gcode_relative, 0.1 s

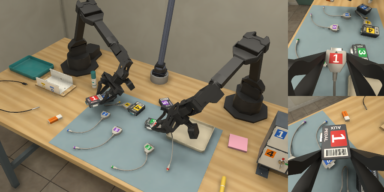R 371 -162 84, 49 -41 -77, -64 -77 1, 49. L 449 125 101, 1 -66 -75, -100 6 -6, 39. Camera 1156 304 828, -74 -25 -62, -35 94 4

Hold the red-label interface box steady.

T1 G91 G1 X-1.9 Y9.8 Z4.9 A-0.1 B-0.1 C4.3 S39.1
T2 G91 G1 X-13.1 Y-16.6 Z9.3 A-0.2 B-0.5 C2.1 S28.9
